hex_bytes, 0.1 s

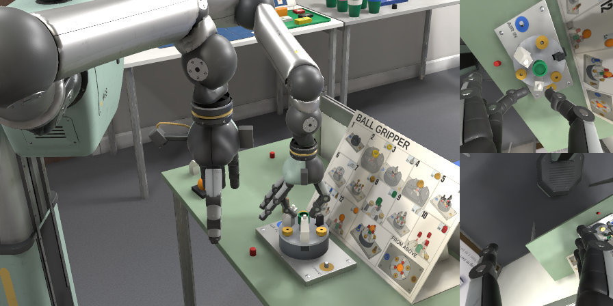R -41 501 791, 0 100 0, 5 0 100, 126, tips 0 -75 145, 23 74 147, 0 74 147, -23 74 147. L 133 762 1158, 0 100 -1, 100 0 -7, 27, tips 0 23 145, 23 -91 139, 0 -21 146, -23 -91 139. Base. Camera 897, -2 46 89, 100 4 0

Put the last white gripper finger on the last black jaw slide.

8008008008008008000008008008008008008008008008008008008008E875A7BD7FB8027A7C2D8008008008007DB7DF800800800800800800800800800
